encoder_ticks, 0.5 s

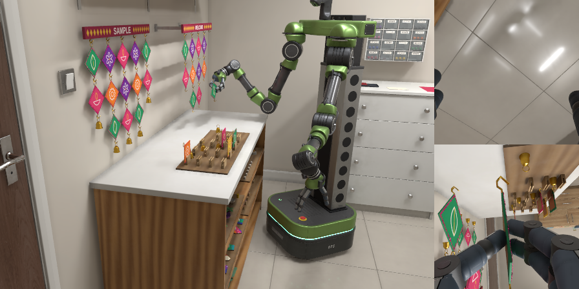R joints 39 14 126 44 -86 -141, 542 -340 992, 49 69 -53, -82 57 0, 0, tips 0 -7 145, 12 7 146, -12 7 147. L joints 41 32 51 -27 -114 -45, 442 593 633, 0 0 -100, -100 0 0, 126, tips 0 75 145, 12 -74 147, -12 -74 147. Torso joints 486. Base. Camera 1390 1824 1423, -35 -88 -32, -93 37 1
2486,2207,3485,2543,1071,446,0,0,-7,145,12,7,146,-12,7,147,2513,2418,2633,1738,754,1533,126,0,75,145,12,-74,147,-12,-74,147,486,0,0,2048

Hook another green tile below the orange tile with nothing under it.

2725,2240,3325,2801,1055,317,0,0,5,139,12,-1,143,-12,-4,142,2512,2418,2632,1738,754,1534,126,0,75,145,12,-74,147,-12,-74,147,486,0,0,2048
